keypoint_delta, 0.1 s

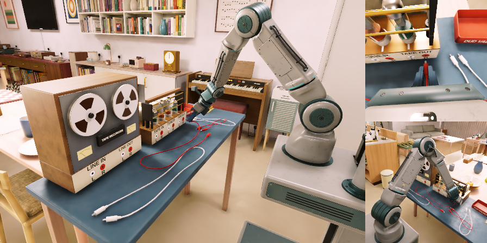R 55 414 1041, -49 83 27, 49 0 87, 11. Base. Camera 1264, 1 38 92, 100 -3 0

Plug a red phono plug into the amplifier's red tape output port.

R498500502505499508495499490 B500500500
